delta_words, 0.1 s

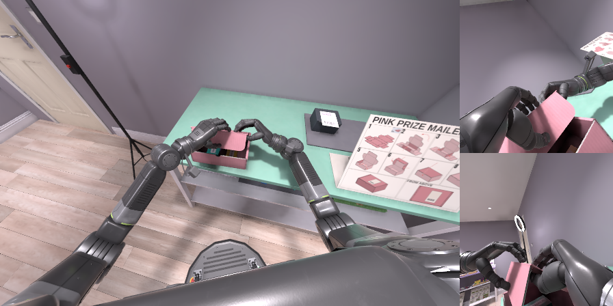R 32 428 438, -97 23 -5, -20 -67 71, 5, tips 14 37 123, 21 56 124, 4 58 124, -13 58 121, -27 56 109. L -24 422 410, 54 67 51, -49 74 -46, 54, tips 17 -10 125, 21 -80 126, 4 -78 125, -13 -76 121, -27 -78 109. Base. Head -10 50. Camera 1389, 0 79 62, 100 0 0

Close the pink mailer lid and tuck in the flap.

R left 1 down 4 near 3 tipaway 2 tipright 1 close 5t504526488i499492497m500493496r501495498l500500500 L right 2 down 6 away 1 ccw 1 close 18t499492499i500505499m500502500r500502500l500501500 B500500500
